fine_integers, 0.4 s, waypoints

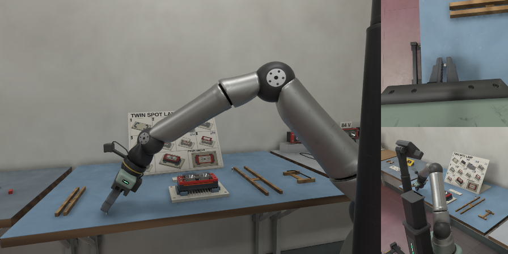R 278 632 27, -1 60 -80, 100 2 0, 7. Base. Camera -338 483 318, 98 -16 -13, -16 -99 -3
27772,63226,2659,-18317,-18670,-6112,717,0,0,0

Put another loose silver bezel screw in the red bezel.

27772,63223,3562,-18321,-18673,-6110,33,1,-5,0
